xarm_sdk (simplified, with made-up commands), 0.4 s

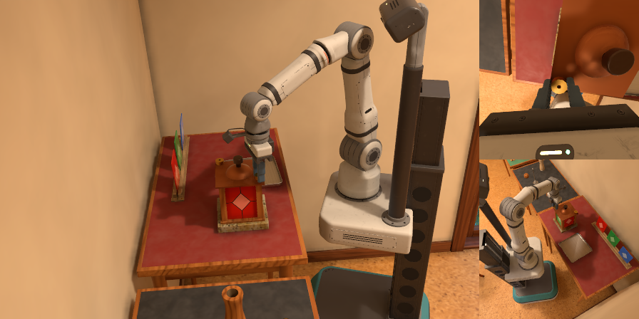R 327 325 193, 1 0 -100, 58 -81 0, 26. Base. Camera -48 1533 997, 29 -81 -51, -95 -30 -6
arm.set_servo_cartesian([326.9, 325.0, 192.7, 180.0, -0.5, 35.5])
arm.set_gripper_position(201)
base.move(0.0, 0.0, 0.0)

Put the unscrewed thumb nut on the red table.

arm.set_servo_cartesian([304.0, 334.2, 218.9, 180.0, -0.6, 21.6])
arm.set_gripper_position(153)
